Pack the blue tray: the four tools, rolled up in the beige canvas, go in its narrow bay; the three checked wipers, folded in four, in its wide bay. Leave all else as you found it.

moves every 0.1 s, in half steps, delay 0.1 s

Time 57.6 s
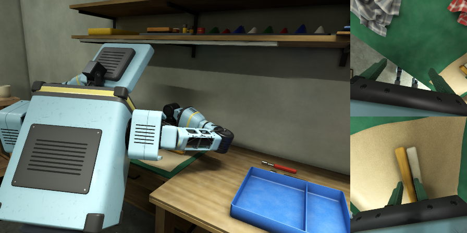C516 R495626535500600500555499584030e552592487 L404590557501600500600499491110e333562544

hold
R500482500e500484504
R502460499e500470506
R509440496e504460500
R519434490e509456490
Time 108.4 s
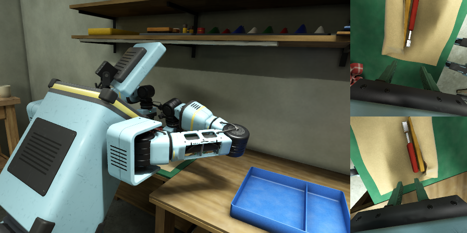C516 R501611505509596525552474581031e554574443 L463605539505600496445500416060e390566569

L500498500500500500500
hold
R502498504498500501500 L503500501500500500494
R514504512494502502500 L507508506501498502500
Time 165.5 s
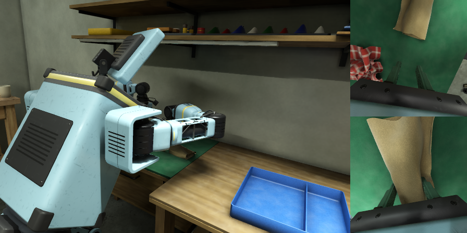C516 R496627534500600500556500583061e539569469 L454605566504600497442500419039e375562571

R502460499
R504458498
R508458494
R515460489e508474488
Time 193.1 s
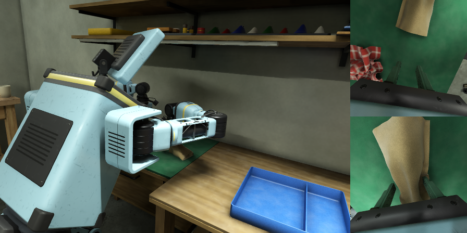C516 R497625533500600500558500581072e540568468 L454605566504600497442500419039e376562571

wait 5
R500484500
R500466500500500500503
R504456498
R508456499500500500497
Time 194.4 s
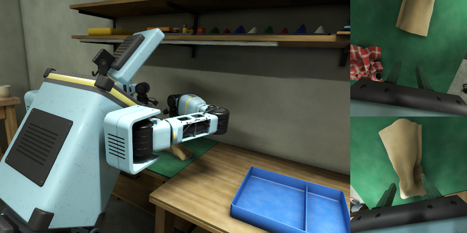C516 R502612531500600500558500581063e543562465 L454605566504600497442500419039e375562571

R545490489e514490477
R548492491500498500493
R548492491
R546492491498498501495
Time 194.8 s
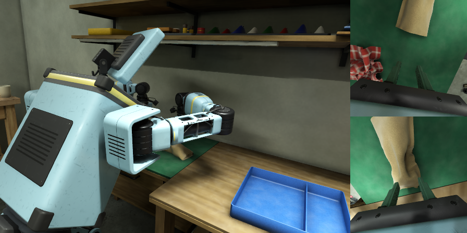C516 R512610529500600500557500582049e546561459 L454605566504600497442500419039e375562571

R544492490
R537492491500500500497
R530494494
R523496497
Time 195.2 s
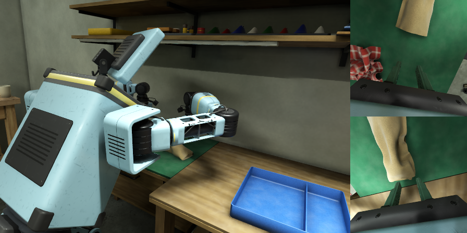C516 R521608527500600500557500582041e548561455 L454605566504600497442500419039e375562571

R512498497500498500500
R504498498
hold
hold
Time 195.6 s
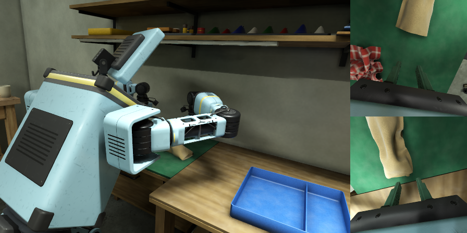C516 R523607527499600500556500583041e548561454 L454605566504600497442500419039e375562571

R499504503 L516504497
R499508507499502503497 L535506496498502501500
R499510509 L545510494
R499510509500500504500 L550510494499502503497
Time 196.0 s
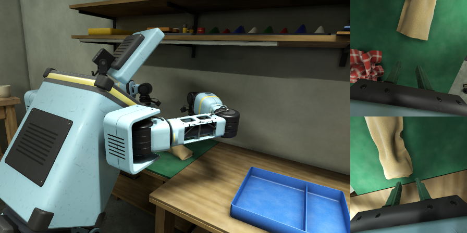C516 R523609528498600499557501582038e548562455 L460606565504600496441499419039e382562570

R498510510500500504500 L550510494499502503500
R498510510500502504500 L550510494498502501500
R498510510 L550510494498502501500
R499510509499500503497 L549512492498504501500
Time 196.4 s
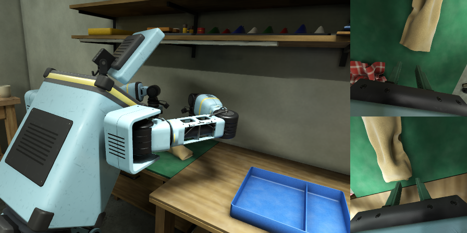C516 R523611530495600499557503582038e547563457 L471608564502600494440496420036e394563567

R499512507500500504500 L547516493498502501500
R498516505 L545520494498502501497
R500520504 L538526493500502500497
R499522503e499502503 L527530493e526508489
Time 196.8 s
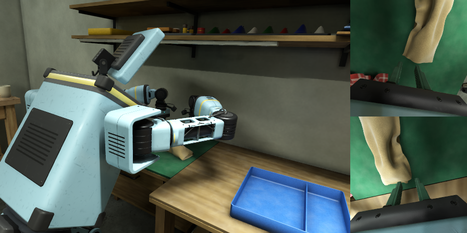C516 R523614532493600499557505582035e547565458 L481613562501600493438495422033e404566563

R498518501 L520528496e514506492
R500512500 L514520496
L507510497
L502504499
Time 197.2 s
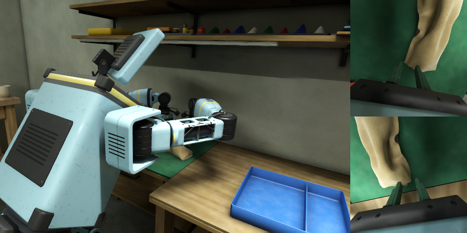C516 R522617532493600499557505582035e547566458 L484617561501600493438495422033e407567562

R500500500
hold
R498500501500500500497
R491502508501500502500 L502504504497502499500
R483502516502498504497 L504508505497504497497
R480502519502498504500 L506510504497506497500
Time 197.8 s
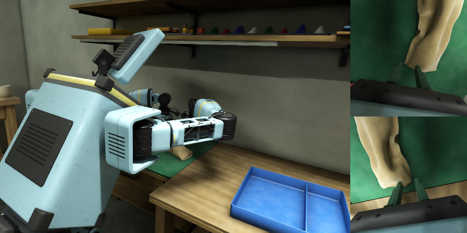C516 R521618533492600499557505582029e546566459 L485618561501600492437495422033e407568562

R479504517502498504500 L506510504498506496497
R482508514502496504500 L503514503499506498500
R486514513 L503518503497504499500
R492520508 L503518501
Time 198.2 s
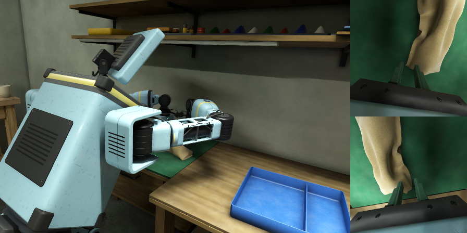C516 R517619537490599500555506583029e544568462 L486621562503599490434495425028e407570561

R497524503 L500518500
R500526500 L500520500
R500526500 L500520500
R500526500 L500518500
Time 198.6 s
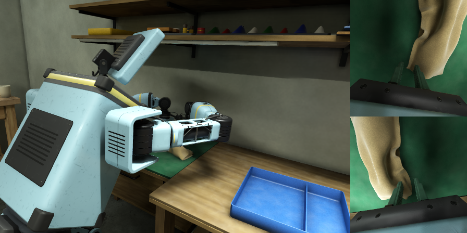C516 R516624537489599500555506583029e544571463 L486625562503599489434494425028e407572561

R500522500 L500516500
R499516498 L500510500
hold
hold
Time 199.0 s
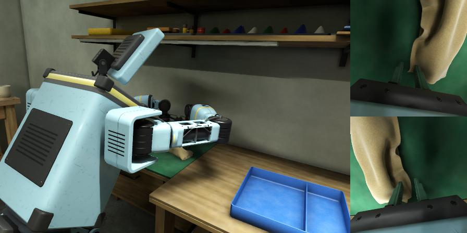C516 R516626537490599500555505583029e544571463 L486628562503599490434494425028e407573561

hold
R499504498499504498500
R501494497497508497500
R506486498497508497500
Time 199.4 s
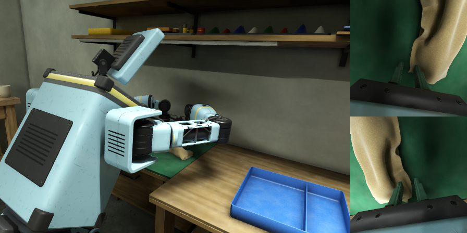C516 R516626537490600499557506582029e543571463 L486628562503599489434494425028e407574561

R511482495497506499500
R516486491
R521494487500502500500e510490483
R522498486
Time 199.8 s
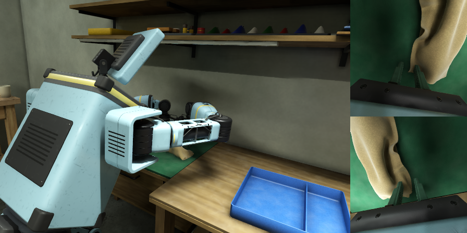C516 R519623536491600498560507580029e545569462 L486628562503599489434494425028e407573561

R521500489
R517510489
R514516492
R507520495
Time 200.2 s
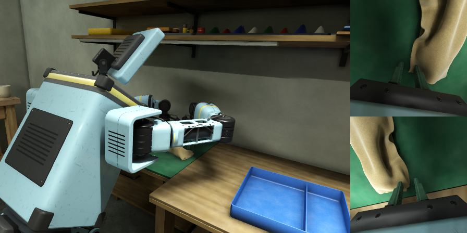C516 R523624533491600498560507580029e546570459 L486628562503599490434494425028e407573561

R502518499
R500512500
hold
hold
